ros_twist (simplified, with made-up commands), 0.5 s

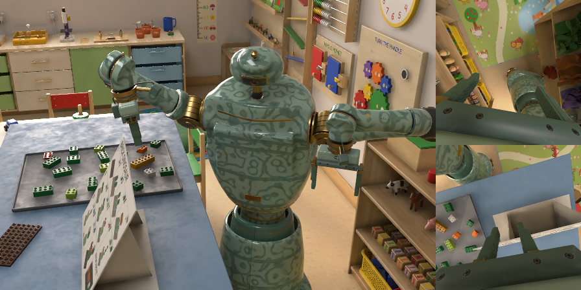R 537 -244 302, -8 15 -99, 87 49 1, 36. L 393 300 163, 0 0 -100, 0 -100 0, 110. Base. Camera 1686 394 893, -85 -30 -43, -33 95 0

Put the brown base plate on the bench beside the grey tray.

right_twist: {linear: {x: 0.059, y: -0.139, z: 0.004}, angular: {x: 0.11, y: 0.04, z: -0.72}}
right_gripper: {position: 0.036}
left_twist: {linear: {x: 0.000, y: 0.000, z: 0.000}, angular: {x: 0.00, y: 0.00, z: 0.00}}
left_gripper: {position: 0.110}
cmd_vel: {linear: {x: 0.000, y: 0.000}, angular: {z: 0.000}}
